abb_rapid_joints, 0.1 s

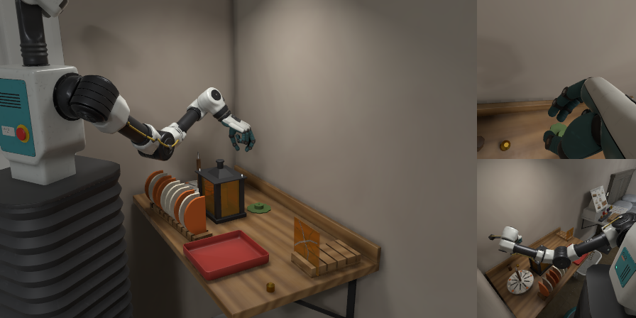R joints 50 -5 60 -39 -92 68, 636 -284 200, 7 -1 -100, 34 -94 3, 20, tips 16 32 123, 23 67 125, 6 67 124, -10 40 65, -21 39 59. Torso joints 387. Base. Camera -804 -1035 666, 84 45 -30, 47 -88 -1
MoveAbsJ [50.2,-5.0,59.8,-39.4,-91.8,67.5], vmax, fine, tool0;
g_MoveTo 20.4;
Set_thumb [15.7,31.6,122.8];
Set_index [23.1,66.5,124.6];
Set_middle [6.0,67.4,124.2];
Set_ring [-9.9,39.9,65.2];
Set_little [-21.4,39.4,58.9];
Set_torso [387.4];
Set_base [0.0,0.0,0.0];

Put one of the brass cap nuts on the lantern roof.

MoveAbsJ [45.2,-3.6,65.8,-31.6,-83.6,51.5], vmax, fine, tool0;
g_MoveTo 29.8;
Set_thumb [15.2,24.5,124.5];
Set_index [23.4,68.5,125.2];
Set_middle [6.0,68.8,124.9];
Set_ring [-9.9,40.0,66.1];
Set_little [-21.1,39.4,59.5];
Set_base [-0.1,0.0,0.0];
